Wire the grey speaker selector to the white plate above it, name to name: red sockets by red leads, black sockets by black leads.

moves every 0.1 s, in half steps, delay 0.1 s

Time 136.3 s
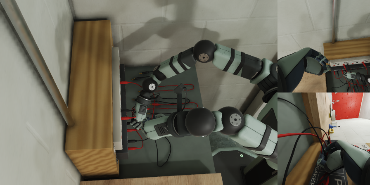C560 R491808385446582482507483402000t517533589i517546590m506537558r492535551e564729429 L508695339492580560590479539008t513471605i518450605m503450605r490449602e601682303

R507490496t498492501i498509502m500500502r500500504
R515482496t500497500i498508502m499501502
R528476497t500500499i498505502
R548482502503504497500t500504500i500496501
R572492508508508490500t500505500i501495500e525440508
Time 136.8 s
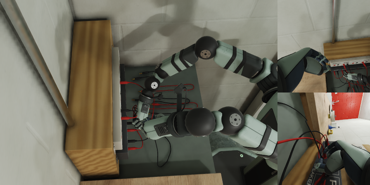C560 R495804385446582482507483402011t514524590i514557592m505537562r492534555e566725430 L508695339492580560590479539008t513471605i518450605m503450605r490449602e601682303

R592500511512512484500i501494499e530434502
R601504513514514482500i501494499
R603510512513516480500
R601516513513516480500i500496500
R586528512510518485500t500501500i500498500
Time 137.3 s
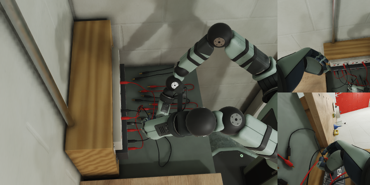C560 R520806389458591498492494400002t514528590i515549592m505537562r492534555e574707430 L508695339492580560590479539008t513471605i518450605m503450605r490449602e601682303

R563544510506524492500t500502500
R536554509504530499500t500499500i500498500
R518556506502534506500t501505498i501494497m500500499r500500499
R507558504500534508500t500501500i500499500m501500500r500499500
R501558504500534508500t500502499i500499499
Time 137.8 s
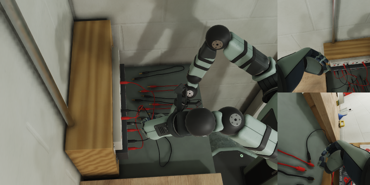C560 R533820393461591512466498406000t515531590i516545591m505536562r492534555e573708429 L508695339492580560590479539008t513471605i518450605m503450605r490449602e601682303

R496558499501534510500i500501500m500500501
R491558496503532512500t500497500i500504500
R480552489506522513500t500493501i499509501r500501500
R467540478506510515500t500493501i499509501
R464526474506504515500t500495501
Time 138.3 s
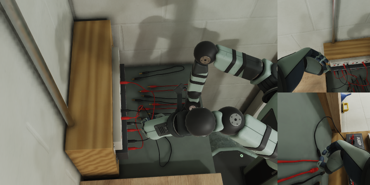C560 R529835392457587525443496418004t515527590i515551591m505536562r492534555e564725424 L508695339492580560590479539008t513471605i518450605m503450605r490449602e601682303

R469512477506500513500
R481504484
R494500493501500504500
hold
hold
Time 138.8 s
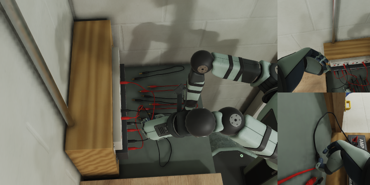C560 R522838388450582528443494418009t515524591i515555592m505536562r492534555e561731418 L508695339492580560590479539008t513471605i518450605m503450605r490449602e601682303

R502500501
R501508504499500498500
R502516506501500496500e499512511
R503518505e498516507
R502516501t500502500i500498500
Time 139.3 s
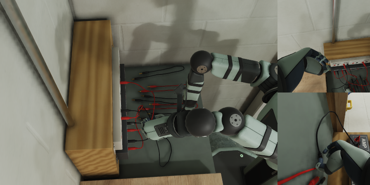C560 R522840389452583529443495418009t515524591i515555592m505536562r492534555e561733418 L508695339492580560590479539008t513471605i518450605m503450605r490449602e601682303

R502508499t500505500i500495500
R502506499i500495500
Ri501495500
Ri501495500
Ri501495500
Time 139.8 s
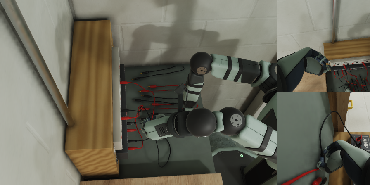C560 R522842389451583528443494418003t514528590i515551592m505536562r492534555e561735418 L508695339492579560590479539008t513471605i518450605m503450605r490449602e601682303

Rt501498499i500498499
Rt501502498i500496497m500500498r500500498
Rt501506497i501492496m500500497
Rt502507497i502492496r500500497
Rt502508497i502492497m500500497
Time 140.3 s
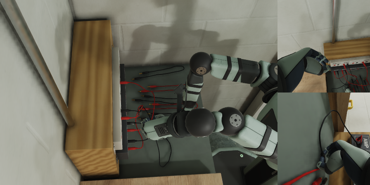C560 R522842389452583528443494418002t514528589i515549590m505536560r492534554e561735418 L508695339492580560590479539008t513471605i518450605m503450605r490449602e601682303

Rr500500498
R506502500t502510496i501490496m500500497r500500498
R511486501t502511495i501488495r500500498
R518466506499498498500t502512494i501488494m500500497r500500498
R533448516496498493500t502512494i502489494r500500498
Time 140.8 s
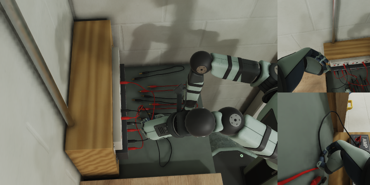C560 R523840389452583528443495418002t514528590i515548592m505536556r492534550e561733418 L508695339492580560590479539008t513471605i518450605m503450605r490449602e601682303

R553440527494498485500t501508496i501493496m500500498r500500498
R556432531493496481500t501506497i500494497m500501498r500501498e538422548
R547426529495490481500t501508496i501493496e550418547
R531424523496480486500t501509496i501492496
R517424518497470490500t501511495i502490495r499501499
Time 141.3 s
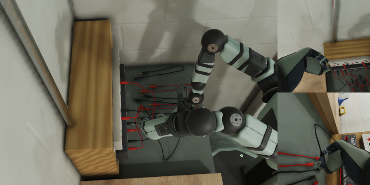C560 R535822396463590521448498415002t514528590i515548592m505537553r492535548e570714429 L508695339492580560590479539008t513471605i518450605m503450605r490449602e601682303

R506424513498466492500t501509496i502492496
R501426512500466492500t501510495i502490495
R497424513500466492500t501509495i501492495
R493422514500466494500t501506497i500494497m500501499
R490418517501470496500
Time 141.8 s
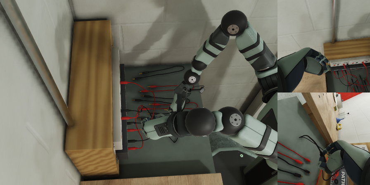C560 R536801400465593508477500403002t514529590i515548592m505538553r491536547e586696435 L508695339492580560590479539008t513471605i518450605m503450605r490449602e601682303

R483414523501474496500
R474412528499478498500
R466412530500480500500
R460418536500480500500
R451428540498484501500
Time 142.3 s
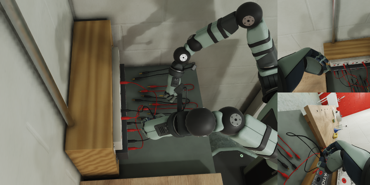C560 R528777407466594500500500400002t514528590i515548592m505538552r491536547e597689437 L508695339492580560590479539008t513471605i518450605m503450605r490449602e601682303

R436450548492492508500
R425472551486498518500
R421490554483502523500t501507497
R421500554481502524500t501506497
R422508548483502521500t501507497i501493496
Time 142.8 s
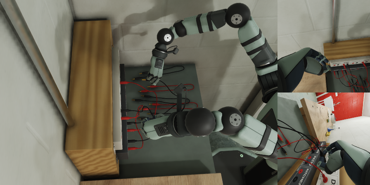C560 R508768421454588488506490401002t514528590i515548592m505538552r491536547e592700447 L508695339492580560590479539008t513471605i518450605m503450605r490449602e601682303

R425514538488502516500t502509496i502492495
R436520523494502510500t502510495i502490494
R449522510t502512494i502489493
R465520499t502513493i502488492
R479516497t501511494i501489493
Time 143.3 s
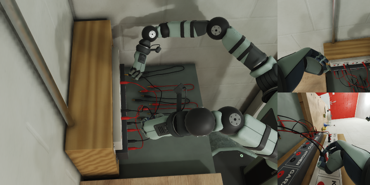C560 R489774429446582482506483402001t514529590i517548592m505538552r491536547e580722452 L508695339492580560590479539008t513471605i518450605m503450605r490449602e601682303

R493506498t501509495i499491494
R501500498t502505498i498494497
hold
Ri501494497
hold
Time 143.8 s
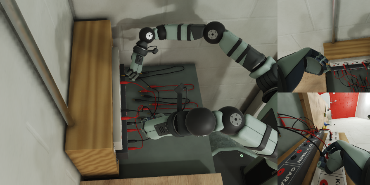C560 R487775429445582483506483402002t514528590i515548592m505538552r491536547e577727451 L508695339492580560590479539008t513471605i518450605m503450605r490449602e601682303

hold
R505496495
hold
R505496495
hold
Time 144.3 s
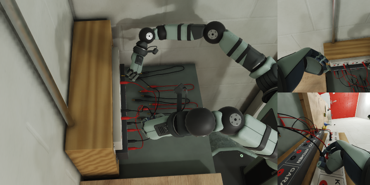C560 R487775429445582483506483402002t514528590i516548592m505538552r491536547e577727451 L508695339492580560590479539008t513471605i518450605m503450605r490449602e601682303

hold
hold
R503500495
R500500492
R495500491
R494500493
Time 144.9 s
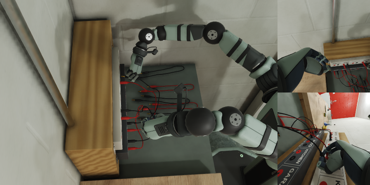C560 R487775428445582483506483402002t514528590i516548592m505538552r491536547e576727450 L508695339492580560590479539008t513471605i518450605m503450605r490449602e601682303

R493498498
R495496497
R499498496i501493496
Rt501507497
hold
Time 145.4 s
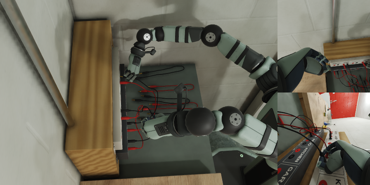C560 R485775428446582482506483402002t514528590i515548592m505538552r491536547e575730449 L508695340492580560590479539008t513471605i518450605m503450605r490449602e601682303

hold
R499490498
R496484499
R493488498
R491494496t501509496i502491495
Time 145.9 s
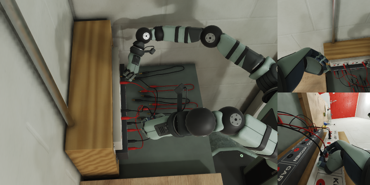C560 R484774428446582482506483402002t515528590i515548592m505538552r491536547e574730449 L508695339492580560590479539008t513471605i518450605m503450605r490449602e601682303

R491498496t500510495i502490494
R493498496t500512495i502489494
Rt500513494i502488493
Rt500510495i502490494
R501498496t500503498i501496498
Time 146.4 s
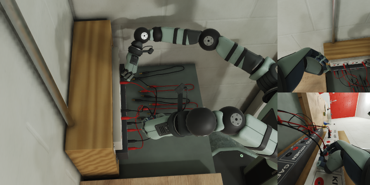C560 R482774427446582482506483402002t516528590i515548592m505538552r491536547e572733447 L508695339492580560590479539008t513471605i518450605m503450605r490449602e601682303

Rt500499500i501500500
R501498498i500501500
Rt500499500
Rt499499500i499501500
Rt499496500i499503500
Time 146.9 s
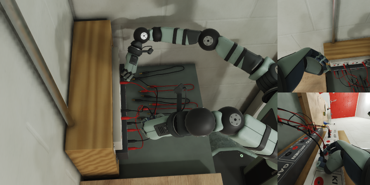C560 R481774427445582483506483402005t516526590i515549592m505538552r491536547e572733447 L508695339492580560590479539008t513471605i518450605m503450605r490449602e601682303

Rt499494500i499508499m500499503r500499502
Rt499496500i499508499m500499505r501498505
Rt499499500i499508500r501498506
R505498495500500500500t499502501i499506501m500500505
Rm500500505r500500504
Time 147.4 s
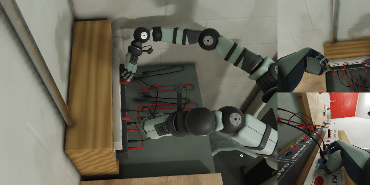C560 R482773428445582482506483402012t515522590i514556591m505537557r492534552e572733447 L508695340492580560590479539008t513471605i518450605m503450605r490449602e601682303

R507500496t500501500
R514500498i500501501m500499503
R520498499t500501500
R527498499t500502500i500496500
R529498499
